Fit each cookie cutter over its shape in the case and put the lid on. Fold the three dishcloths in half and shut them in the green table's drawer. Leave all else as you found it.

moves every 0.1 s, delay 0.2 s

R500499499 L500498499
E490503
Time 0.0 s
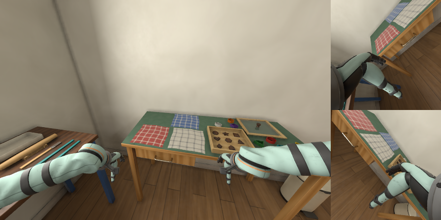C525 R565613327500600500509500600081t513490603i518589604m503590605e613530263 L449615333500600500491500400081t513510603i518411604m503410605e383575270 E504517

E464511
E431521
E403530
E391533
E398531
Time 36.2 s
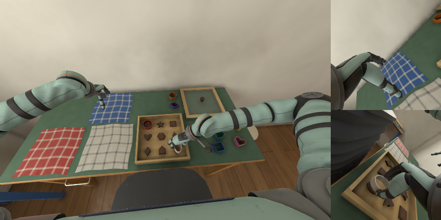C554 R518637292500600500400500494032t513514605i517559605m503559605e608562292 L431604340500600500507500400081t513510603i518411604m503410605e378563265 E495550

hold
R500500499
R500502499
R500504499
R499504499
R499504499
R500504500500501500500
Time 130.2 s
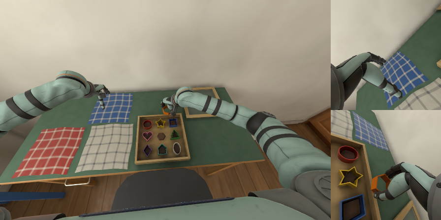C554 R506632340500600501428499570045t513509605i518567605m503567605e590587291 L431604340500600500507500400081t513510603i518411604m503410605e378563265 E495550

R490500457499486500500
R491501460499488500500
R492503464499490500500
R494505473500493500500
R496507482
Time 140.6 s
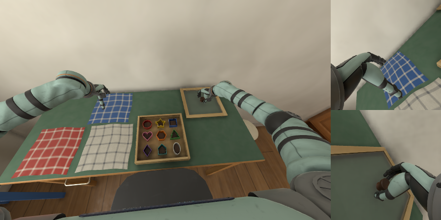C554 R568646376500600500459500591048t513509605i518570605m503570606e601581289 L431604340500600500507500400081t513510603i518411604m503410605e378563265 E495550

Rt500505500i500495500m500495500
Rt500504500i500495500m500494500
Rt500504500i500495500m500494500
Rt500504500i500495500m500494500
Rt500504500i500494500m500494500
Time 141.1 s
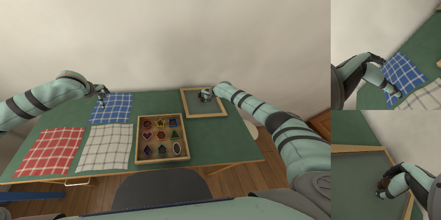C554 R569646376500600500459500591037t513514605i518564605m503564606e601581288 L430604340500600500507500400081t513510603i518411604m503410605e378563265 E495550

Rt500505500i500494500m500494500
Rt500505500i500494500m500494500
Rt500505500i500494500m500494500
Rt500505500i500494500m500494500
Rt500501500i500494500m500494500
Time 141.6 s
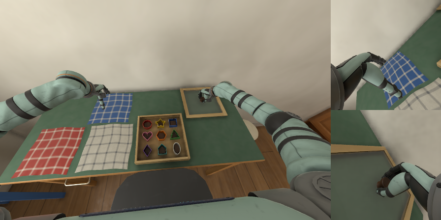C554 R569646376500600500459500591022t513521605i518555606m503554606e601581288 L430604340500600500507500400081t513510603i518411604m503410605e378563265 E495550

Ri500497500m500494500
Rt500506499i500496499m500498499
Rt501516496i499491497m501497498
Rt501519494i499489496m501496497
Rm500495497
Rt501517495i499489496m500493497
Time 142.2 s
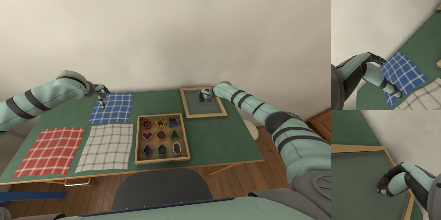C554 R569647376500600500459500591014t513524604i518551606m504550606e601581288 L430604340500600500507500400081t513510603i518411604m503410605e378563265 E495550

Rt501517495
Ri500488496
Rt501518495i500488496
R500496499t501519494m501492497
R500494498
R500492498t501520493i498487495
R500491498t502522492i498485494m500491496
R499489498
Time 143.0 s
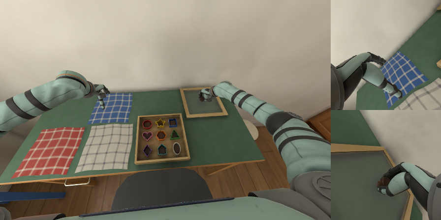C554 R569645376500600501459500591012t513525604i518550606m503549606e602580288 L430604340500600500507500400081t513510603i518411604m503410605e378563264 E495550

R499484497
R500477495
R500475494
R500475495
R500475495
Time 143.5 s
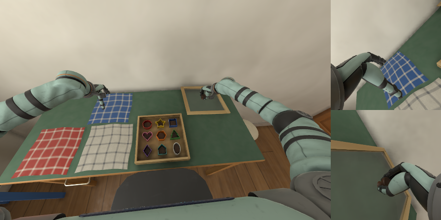C554 R569637374500600500459500591011t513526604i517550606m502548605e606576287 L430604340500600500507500400081t513510603i518411604m503410605e378563264 E495550

R500476495
R500485497
R500494498
hold
hold
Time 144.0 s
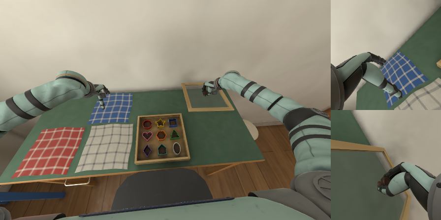C554 R569629373500600500459500591011t513526604i517550606m502548605e610572286 L430604340500600500507500400081t513510603i518411604m503410605e378563265 E495550

R496497495t501520493
R492496491501500500500
R489496487502500500500
R486496483502500499500
R482497479503500499500
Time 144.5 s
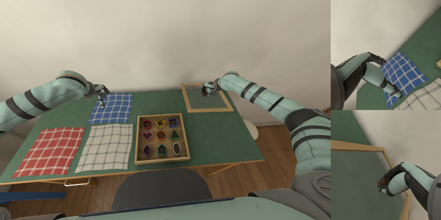C554 R566628370500600502459498591011t512526604i517550605m502549606e611573284 L430604340500600500507500400081t513510603i518411604m503410605e378563264 E495550

R480497477503500499500
R479496476503499500500
R478496475503499500500
R478497476503499499500
R477497477
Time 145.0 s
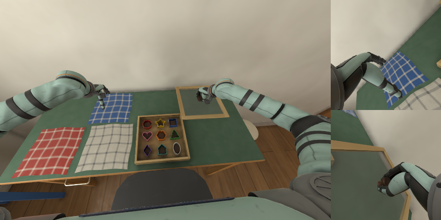C554 R555628358502600508459494591011t512526604i517550605m502549606e614575280 L430604340500600500507500400081t513510603i518411604m503410605e378563265 E495550

R476497477501500500500
R475498477
R474498477
R474498478
R474498478
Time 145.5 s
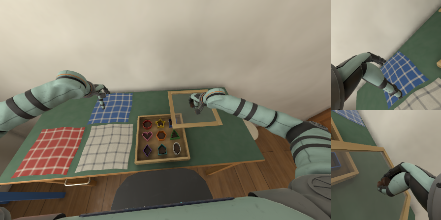C554 R540628345503599510459492591011t512526604i517550605m502549606e611581279 L430604340500600500507500400081t513510603i518411604m503410605e378563265 E495550

R475498477
R475498477
R475498478
R474499478
R474499478
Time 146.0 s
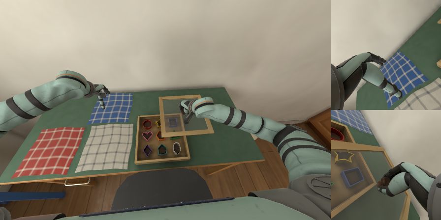C554 R525628334502599510459492591011t512526604i517550605m502549606e604589280 L431604340500600500507500400081t513510603i518411604m503410605e378563265 E495550

R475498477e481512504
R475498477
R475498478
R475498478
R478499480
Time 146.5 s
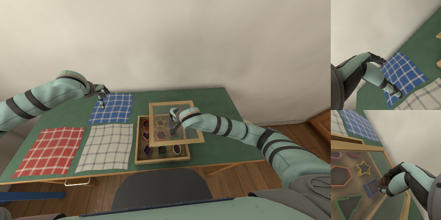C554 R511628322502599510459492591011t512526604i517550605m502549606e593597281 L431604340500600500507500400081t513510603i518411604m503410605e378563265 E495550

R482501483
R484502484
R485502485
R487501486
R489500488e489504499
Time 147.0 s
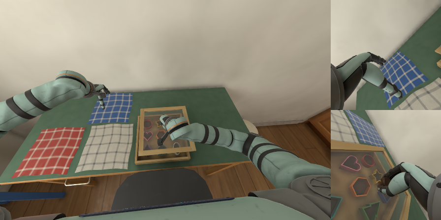C554 R501630313503599510459492591011t512526604i517550605m502549606e583604279 L431604340500600500507500400081t513510603i518411604m503410605e378563265 E495550

R492500491
R495499493t501519493i500484493m502491495
R498498496
hold
R501498499
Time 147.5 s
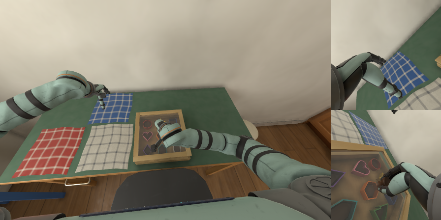C554 R497631310503599510459492591011t512525604i519549605m504548605e579606278 L431604340500600500507500400081t513510603i518411604m503410605e378563265 E495550

Rt503520494i497487495
hold
hold
hold
R502498499t503520493i498486494
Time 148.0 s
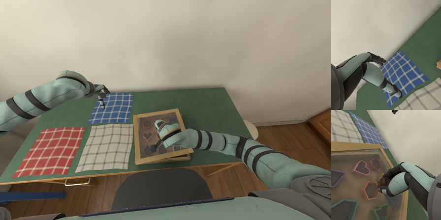C554 R497631310503599510459492591011t512525604i519549605m504549605e579606278 L431604340500600500507500400081t513510603i518411604m503410605e378563265 E495550

hold
hold
hold
R501499499500501499500
R501500499501502499500
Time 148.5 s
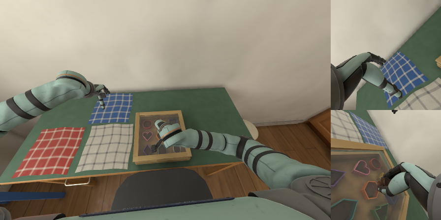C554 R497632310503599510459492591011t513525604i517549605m504549605e579606278 L431604340500600500507500400081t513510603i518411604m503410605e378563265 E495550

R501500499501503500500
R501500499501503500500
R501500499501503499500
R501500499501502499500
R501500499501502499500
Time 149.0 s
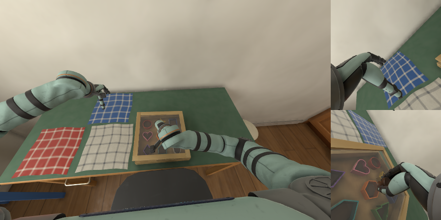C554 R498633310505599511463491593011t513525604i517549605m504549605e577608277 L431604340500600500507500400081t513510603i518411604m503410605e378563265 E495550

R501501499
R501501499500502500500
R501500499
R501500499501501500500
R501501499
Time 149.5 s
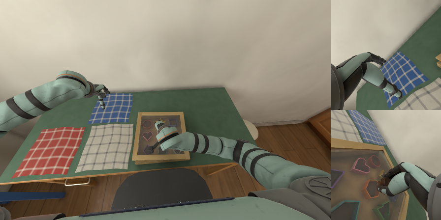C554 R498634310506599511466491594011t513525604i517549605m504549605e576609275 L431604340500600500507500400081t513510603i518411604m503410605e378563265 E495550

R501501499500501500500
R501500499
hold
hold
hold
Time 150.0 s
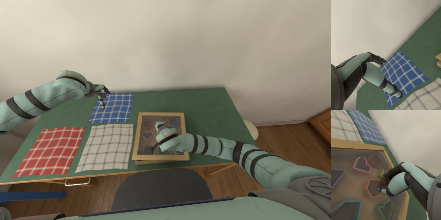C554 R498636310506599512467491594011t513525604i517549605m504549605e576609275 L431604340500600500507500400081t513510603i518411604m503410605e378563265 E495550

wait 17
Rt503520493
hold
hold
hold
hold
R501498499
R501498499500499499500
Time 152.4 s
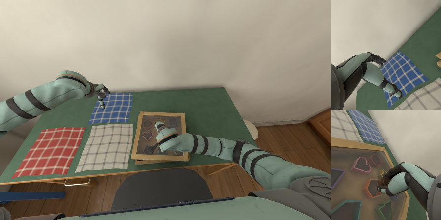C554 R498636310506599512467491594011t514525604i517550605m504548605e576609275 L431604340500600500507500400081t513510603i518411604m503410605e378563265 E495550

hold
R501498499500498500500
R501498498500498500500
R501498499
R501499499500498500500
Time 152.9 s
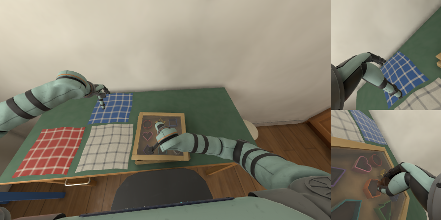C554 R498636310507599512465491593011t514525604i517550605m504548605e576609275 L431604340500600500507500400081t513510603i518411604m503410605e378563265 E495550

hold
R501498499501498499500
hold
R500498499500499500500t500520493m499491495
hold
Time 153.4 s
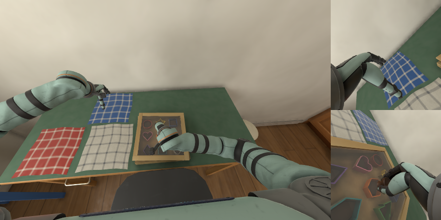C554 R498636310508599513462491592011t514525604i517550605m504548605e577608276 L431604340500600500507500400081t513510603i518411604m503410605e378563265 E495550

R501498498500499500500
Rm501493496
hold
hold
hold
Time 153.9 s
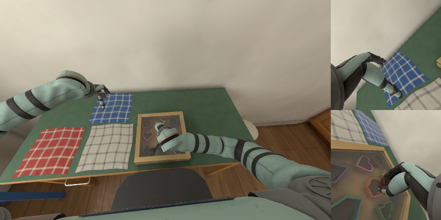C554 R498637310508599513461491592011t513525604i517550605m502548605e578608276 L431604340500600500507500400081t513510603i518411604m503410605e378563265 E495550

hold
hold
hold
hold
hold
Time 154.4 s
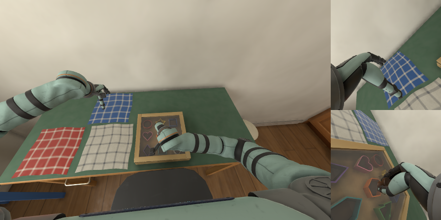C554 R498637310507599513461491592011t513525604i517550605m502548605e578608276 L431604340500600500507500400081t513510603i518411604m503410605e378563265 E495550

R500498499
R500499500
R501499500499499500500e502496505
hold
R501498499
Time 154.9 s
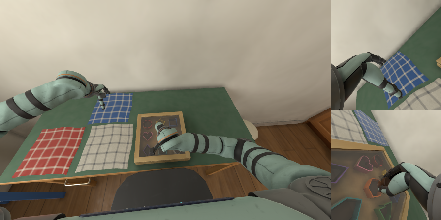C554 R498637310507599512460492591011t513525604i517550605m502548605e578607277 L431604340500600500507500400081t513510603i518411604m503410605e378563265 E495550

R500499499
hold
R501499499
hold
R501499499
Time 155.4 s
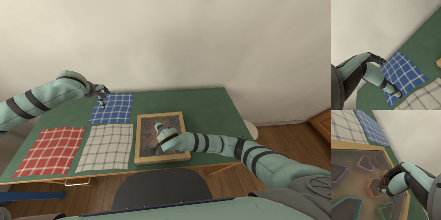C554 R498638310507599512460492591011t513525604i517550605m502548605e578607277 L431604340500600500507500400081t513510603i518411604m503410605e378563265 E495550

R501499499
R501499499
R501499499
R501499499
R501499499
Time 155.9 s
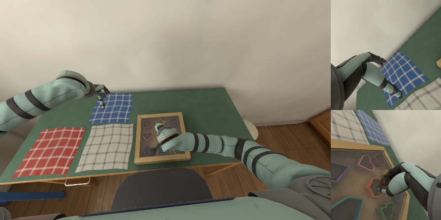C554 R498639310507599512460492591011t513525604i517550605m502548605e578607277 L431604340500600500507500400081t513510603i518411604m503410605e378563265 E495550

R501499499
R501499499
R501500499
hold
R501501499
hold
R501498499
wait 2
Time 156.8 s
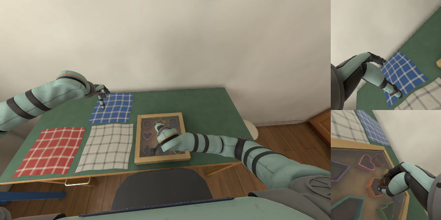C554 R498639310507599512460492591011t512526604i517550605m502548605e578607277 L431604341500600500507500400081t513510603i518411604m503410605e378563265 E495550

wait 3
R501499500t501516495i500487495m501494497
Rt500507498i500494498m500497499
Rt500499500i500501500m500501500
hold
R501499499t500499500i499502500m500502500
Rt500498500i499502500m500502500
Rt500496500i500505500m500505500
Rt500489500i500512500m500512500
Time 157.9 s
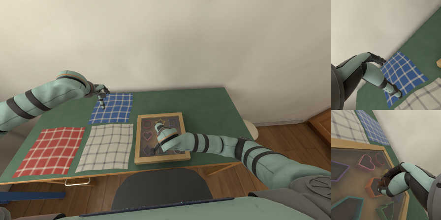C554 R498639310507599512460492591016t512523604i517553605m502551605e578607277 L431604340500600500507500400081t513510603i518411604m503410605e378563265 E495550

Rt500481500i501516500m501516500
Rt501478499i501513500m501515500
Rt501481499
Rt501487499
Rt502493499
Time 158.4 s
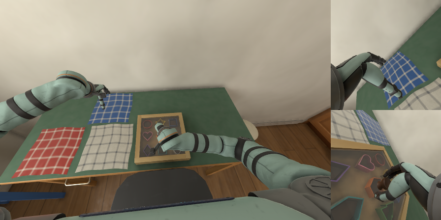C554 R498639310508599511460492591057t513501603i518570605m503570605e578607277 L431604340500600500507500400081t513510603i518411604m503410605e378563265 E495550

Rt501498500
Rt501501500
Rt500503501
Rt500505501
Rt500506501
R501498500t500507500
R501496500t500507500
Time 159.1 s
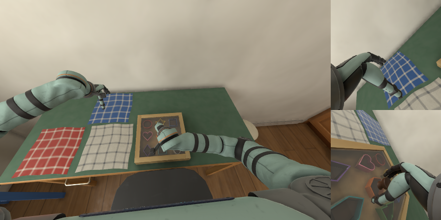C554 R498639310508599511460493591058t513500604i518570605m503571605e578607277 L431604341500600500507500400081t513510603i518411604m503410605e378563265 E495550

R500493500
R500490499t500503500
R501488498
R501486498
R502483500500500501500
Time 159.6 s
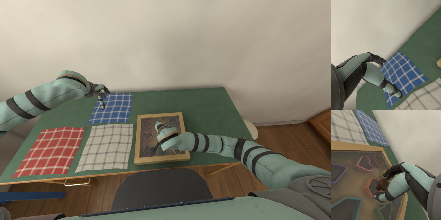C554 R498636310508599512460492591051t513507604i518570605m503571605e577607277 L431604340500600500507500400081t513510603i518411604m503410605e378563265 E495550

R503481502499501502500
R506479505499502504500e506494505
R510476509498502507500e513491507
R514476513499502508500t499504500i500499500m500499500
R520479518503502506500t500511500i500494500m500497500
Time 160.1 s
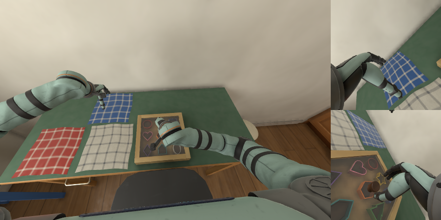C554 R500625313501600509462492592050t513507604i518570605m503571605e580605279 L431604341500600500507500400081t513510603i518411604m503410605e378563265 E495550

R523482522506502504500t500503500i500498500m500499500
R525483523508502504500t500510500i500493500m500496500
R526483524509502504500t500497500i500501500m500499500
R526484524509502503500i500502500
R523484522508501503500
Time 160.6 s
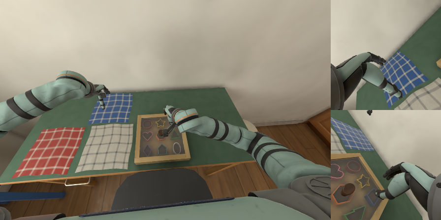C554 R511616324493598519467480592037t513516604i518565605m503568605e593598279 L431604340500600500507500400081t513510603i518411604m503410605e378563265 E495550

R520486519507501502500e521484500
R517489515505501502500
R512492511504501502500
R507494506503501501500
R504497502
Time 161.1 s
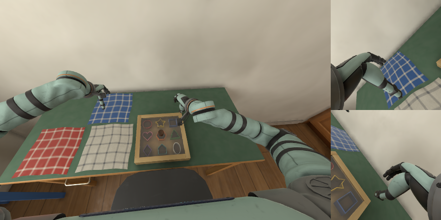C554 R522608335489594532470466589044t513511604i518568605m503568605e604591278 L431604340500600500507500400081t513510603i518411604m503410605e378563265 E495550

hold
hold
hold
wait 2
R499499498
hold
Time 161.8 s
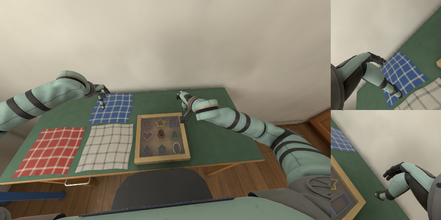C554 R523608336489594533470465589044t513511604i518568605m503568605e604591278 L431604340500600500507500400081t513510603i518411604m503410605e378563265 E495550

hold
hold
B499501500
B495504500
R500498499 B490508500
B486513500
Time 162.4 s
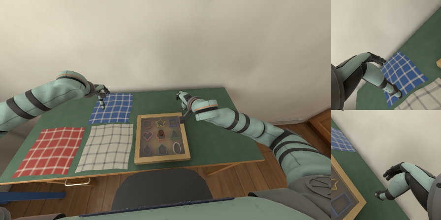C554 R523608336489594533470466589044t513511604i518568605m503568605e603591277 L430604340500600500507500400081t513510603i518411604m503410605e377563264 E495550

B481518501
B476522501
B471525501
B467529501
B464533500
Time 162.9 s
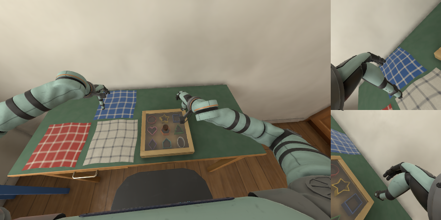C554 R523608336489594533470465589044t513511604i518568605m503568605e602591275 L430604340500600500507500400081t513510603i518411604m503410605e376563262 E495550

B460536500
B457538501
B454541502
B451543501
B450545501
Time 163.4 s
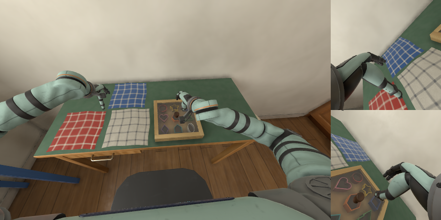C554 R523608336489594533470465589044t513511604i518568605m503568605e604591277 L430604340500600500507500400081t513510603i518411604m503410605e378563264 E495550

B449546501
B448547501
B447547501
B447547501
B447547502
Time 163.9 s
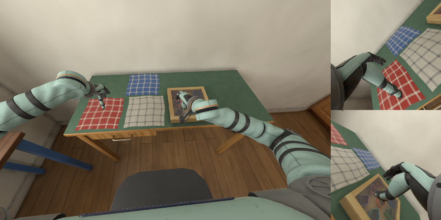C554 R523608336489594533470465589044t513511604i518568605m503568605e602591275 L430604340500600500507500400081t513510603i518411604m503410605e376563262 E495550

B449546502
B450544501
B452542501
B455541501
B458538501
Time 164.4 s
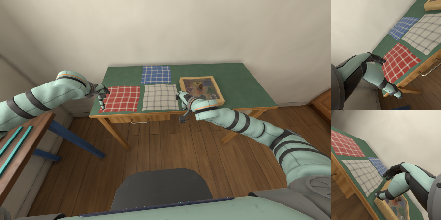C554 R523608336489594533470465589044t513511604i518568605m503568605e602591276 L431604341501600500507500400081t513510603i518411604m503410605e377563263 E495550

B461535501
B464532501
B468528500
B473524500
B477521501
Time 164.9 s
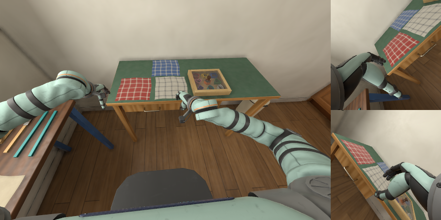C554 R523608337489594533470465589044t513511604i518568605m503568605e603591277 L431604341501600500507500400081t513510603i518411604m503410605e378563264 E495550

B481517501
B486512500
B492507500
hold
hold
